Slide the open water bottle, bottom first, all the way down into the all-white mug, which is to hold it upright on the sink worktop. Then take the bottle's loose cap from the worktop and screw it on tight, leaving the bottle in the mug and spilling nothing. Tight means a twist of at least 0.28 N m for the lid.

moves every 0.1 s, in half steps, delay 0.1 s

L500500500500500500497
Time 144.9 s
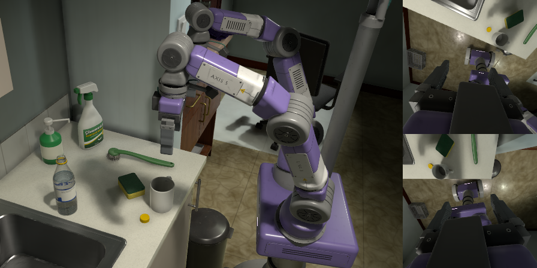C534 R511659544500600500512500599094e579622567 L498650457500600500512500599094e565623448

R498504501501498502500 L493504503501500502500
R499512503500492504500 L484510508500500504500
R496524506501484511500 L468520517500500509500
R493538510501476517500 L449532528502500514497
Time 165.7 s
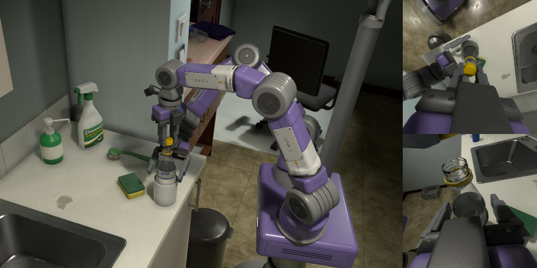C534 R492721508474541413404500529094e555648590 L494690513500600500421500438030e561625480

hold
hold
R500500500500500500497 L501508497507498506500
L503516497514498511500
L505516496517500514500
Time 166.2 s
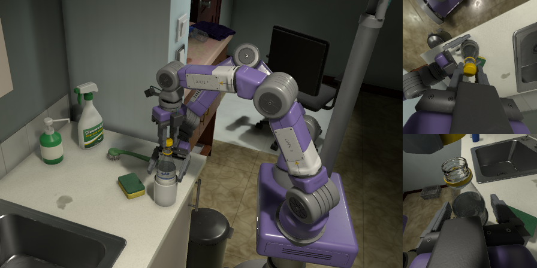C534 R492721508474541413404500529094e556648590 L494692512497600503422500438030e562625479

R500498500500500500497 L503516497517502512500
L500514500510500508500
R500500500500500500497 L498510501506500504500
L497506503
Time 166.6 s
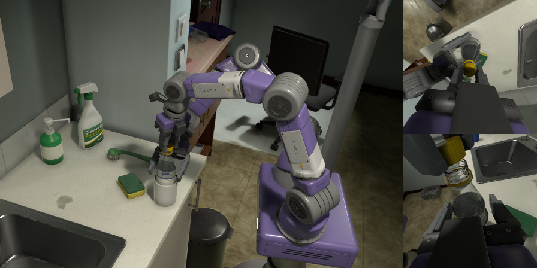C534 R492721508474541413404500529085e556648590 L494695512490599513422500438030e566622472

R500500500500500500497 L495502504
L495502504
R500500500500500500497 L497502503
L499502503497500497500
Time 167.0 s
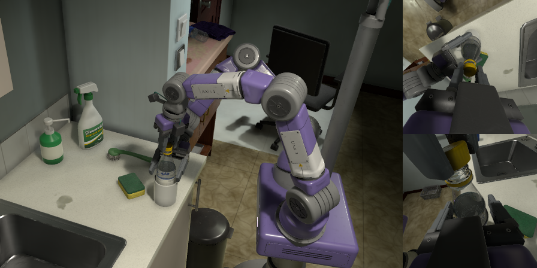C534 R492721508474541413404500529079e556648590 L493696513490599514421500438030e565622473

R500500500500500500497 L500504500491500495500
L502508499484500490500
R501500502500500500496 L502508499483500486500
R500500500 L501508497485500487500
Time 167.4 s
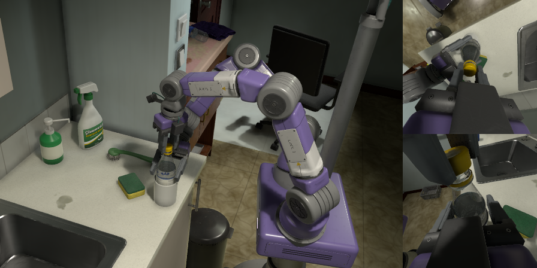C534 R492721508474541413404500529072e556648590 L494697513495600506421500438030e563623476

L499504498490500493500
L499502498497500497500
hold
L502502499
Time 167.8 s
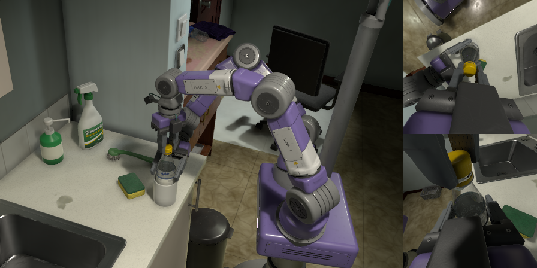C534 R492721508473541413404500529072e556648590 L494697512500600501421500438030e560626480

hold
R500500500500500500497
hold
hold
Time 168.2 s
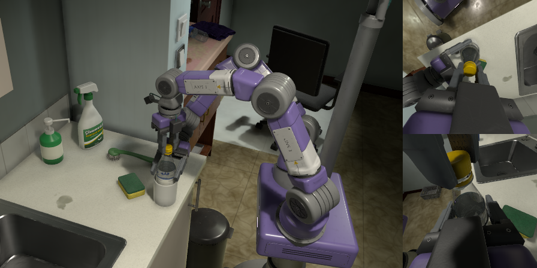C534 R492721508474541413404500529071e556648590 L494697512499600501421500438030e561625480

R500500500500500500497
hold
R500500500500500500497
hold
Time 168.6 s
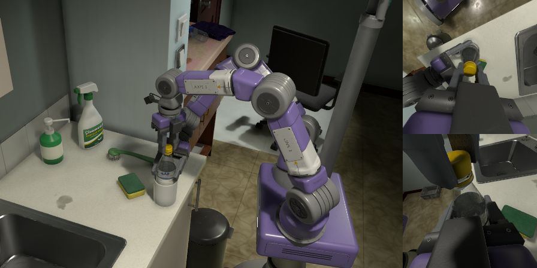C534 R492721508474541413404500529065e556648590 L494697512499600501421500438030e561625480

R500500500500500500497
hold
R500500500500500500497
R500500500500500500497
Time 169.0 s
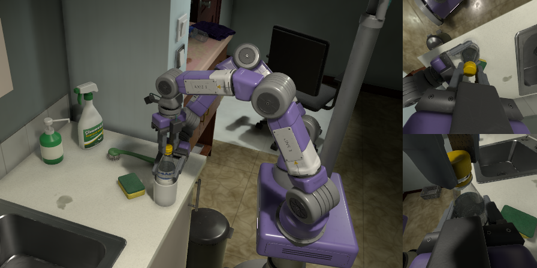C534 R492721508474541413404500529062e556648590 L494697512499600501421500438030e561625480

R498500501500500500497
R498500501500500500497
R498500501500500500497
R500500500500500500497
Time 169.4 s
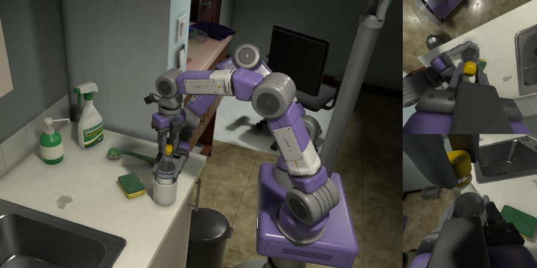C534 R492721508474541413404500529060e556648590 L494697512499600501421500438030e561625480

hold
hold
L499502498499506498500
L499502498499512498500
L500502500499524498500
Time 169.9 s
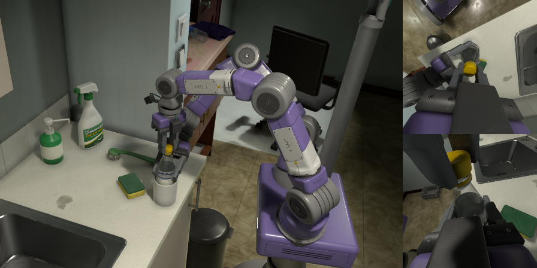C534 R492721508474541413404500529061e556648590 L494697512499600501420500440030e560625480

L500502500499536498500
L500502500499552498500
L500502500499568498500
L502504499499588498500
